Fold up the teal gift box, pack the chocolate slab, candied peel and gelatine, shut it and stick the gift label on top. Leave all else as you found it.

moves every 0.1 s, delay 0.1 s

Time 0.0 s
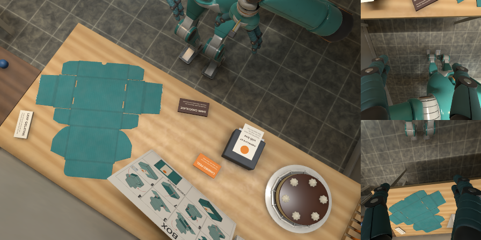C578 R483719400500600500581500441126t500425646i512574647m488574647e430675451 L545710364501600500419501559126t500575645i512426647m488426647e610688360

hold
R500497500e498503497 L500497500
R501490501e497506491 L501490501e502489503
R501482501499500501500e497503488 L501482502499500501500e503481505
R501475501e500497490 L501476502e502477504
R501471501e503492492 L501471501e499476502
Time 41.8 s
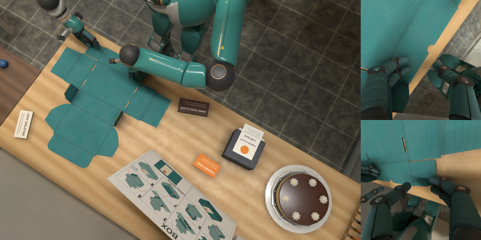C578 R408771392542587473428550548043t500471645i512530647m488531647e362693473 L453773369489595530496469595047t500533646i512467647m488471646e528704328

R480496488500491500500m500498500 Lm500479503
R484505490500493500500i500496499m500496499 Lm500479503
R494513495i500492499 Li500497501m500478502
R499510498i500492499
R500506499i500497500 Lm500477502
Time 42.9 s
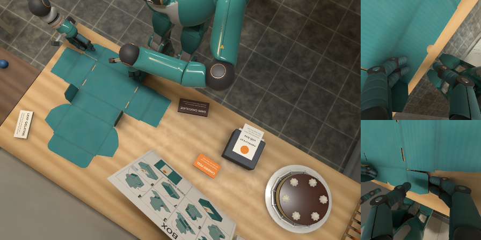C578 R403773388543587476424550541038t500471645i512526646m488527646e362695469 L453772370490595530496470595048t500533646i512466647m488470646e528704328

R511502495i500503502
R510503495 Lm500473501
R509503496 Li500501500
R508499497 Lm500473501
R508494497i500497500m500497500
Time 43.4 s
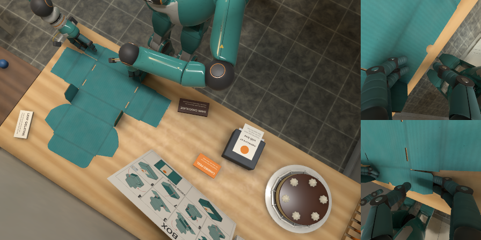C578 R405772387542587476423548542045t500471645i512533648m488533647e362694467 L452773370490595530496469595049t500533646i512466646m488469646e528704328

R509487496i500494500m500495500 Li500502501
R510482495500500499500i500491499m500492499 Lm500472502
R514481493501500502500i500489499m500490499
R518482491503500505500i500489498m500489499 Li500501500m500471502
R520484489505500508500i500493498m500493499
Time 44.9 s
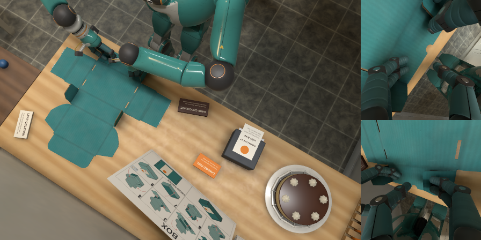C578 R427770375544587476424550541039t500471646i512527646m488527647e366696450 L452772370490595530496469595048t500533646i512468647m488468646e528704328

R485472502t500480500i500525500m500527499
R488471490502501507500t500475500i500529499m500529499
R496483475505501513500t500474500i500528500m500527500e514476467 L500506498501500500500
R501490465506500516500t500472499i500523500m500522500 L497488498501498500500m500470501
R502494462505500517500t500477498i500520498m500519498 L493467499501496501500t500496500i500504500m500489503
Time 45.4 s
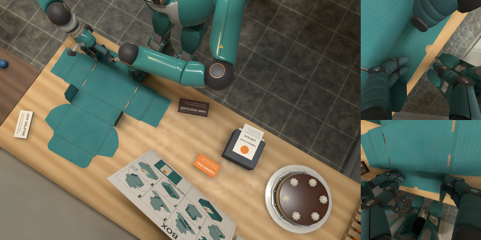C578 R423759367530594481418535544110t500437646i512564647m488564647e370686441 L452770370491595530494470595056t500533646i512468647m488453649e527703328

R503498460505500517500i500515497m500515497 L494454502502494502500t500495499i500504499m500513498
R504504458507501516500t500491497 L499456504502492501500t500485496i500512497m500533496
R506511455508501515500t500494498 L504472503504488501500t500498500i500502500m500493498
R506517455507501515500t500496498 L508488501507485502500m500491499
R505529467505501511500t500499500 L512497500508483502500m500495500
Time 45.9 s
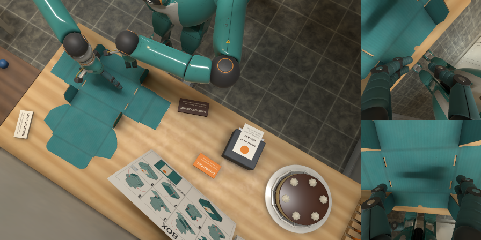C578 R423762344502600494412504548126t500419643i512578644m488579644e392685413 L452753371481593532478464591044t500526645i512474646m488457647e533695327

R503536482502500506500t500501500 L514500501507483502500m500511499
R500527494 L514501503507483503500e530499501
R499510499500500501500 L514501503507483503500m500511500
L515501503507483502500t500488497i500509498m500506499
R501502500 L516501502507483502500t500501500i500499500m500502500
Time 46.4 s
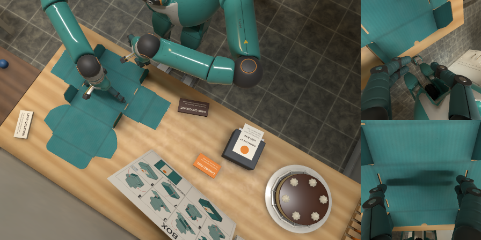C578 R424772339496600497412498548126t500420643i512578644m488579644e400692407 L459752372466587535452452574038t500527645i512473647m488470646e550694328

L516501502507483503500i500499500m500502500
L515502503507484503500
L514502502507483502500i500498500
L514504502506483502500t500501500
L513510502507485504500
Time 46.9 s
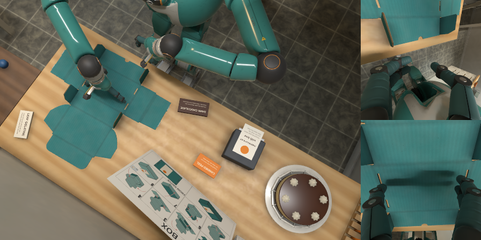C578 R424772339496600497412498548126t500420643i512578644m488579644e400692407 L467753373451581532435442549040t500529645i512473646m488471646e566694331

L510518503507488505500
L502532503507493507500
L496542502506498509500
L496531501503500506500e502521502
Le500505500
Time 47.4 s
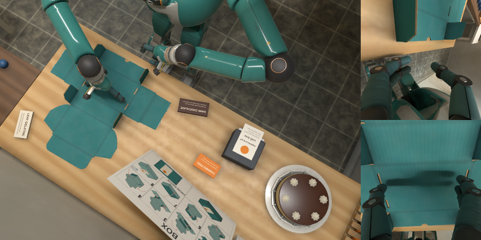C578 R424772339496600497412498548126t500420643i512578644m488579644e400692407 L468768374438571534438429534040t500529645i512472646m488472646e573705334

L500501500
hold
hold
hold
R500507499 L497501491
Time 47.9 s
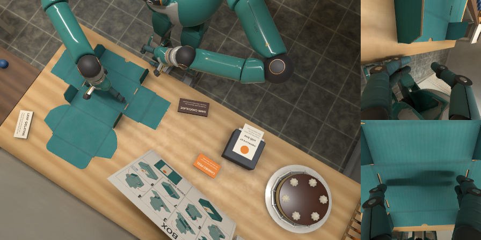C578 R424772339496600497412498548126t500420643i512578644m488579644e400692407 L468768374438571534438429534040t500529645i512472646m488472646e573704334

R500513498500501500500 L495502485500501501500
R499516497 L496502488
R499514496499501500500 L498500495500501500500
R499511498 L497492496502500499500
Rt500502501m500499500 L495485492503500498500
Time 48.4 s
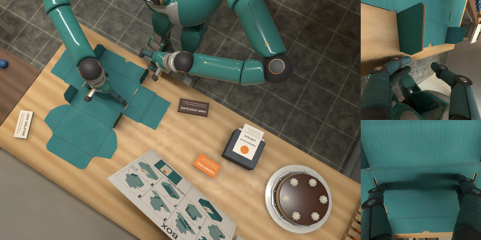C578 R424776338497600495413499549126t500418642i512579644m488581643e401695407 L466767370439570536438429534040t500529645i512472646m488472646e572704334

Rm500498501 L494482489503500498500
Rt500503501 L493483489503500498500
Rt500503502 L493485488503500499500
Rm500497502 L492486487502500499500
Rt500504502i500497501m500495502 L491488485502500499500
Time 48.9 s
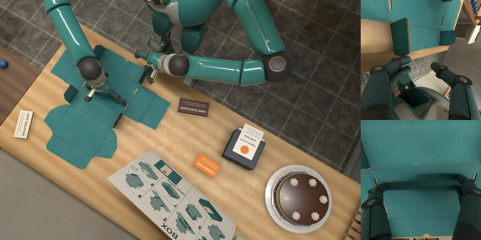C578 R424776338497600495413499549126t500418642i512579643m488581643e401695407 L463759365441570540436429530040t500529645i512473646m488472646e570700333

Rt500510504i500492503m500491503 L490490483502500499500
Rt500512505i500490504m500489504 L489492481502500499500i500498501
Rt500514506 L488493479502500499500
R500510501t500519507i500487505m500485506 L487496478503500499500e487501495
Ri500487505 L486499477503500499500i500494501
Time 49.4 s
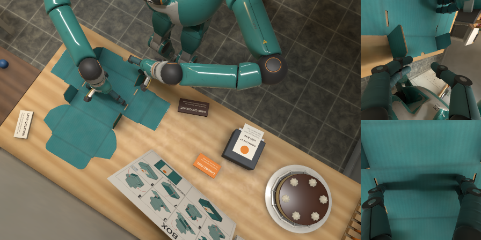C578 R424776338496600495413499550126t500419642i512577644m488579643e401695406 L458754357443570544434430526038t500529645i512477646m488472646e565700331

Rt500517506m500486505 L486503476502500498500i500493502
Rt500514506i500490504m500489505 L487506476502501498500i500490502
Rt500511504i500494502m500492503 L487510477503500498500i500489502
Rt500508503i500497501m500495502 L488512480503500498500i500486503
Rt500506503i500498501m500496502 L493511488502500499500i500485503
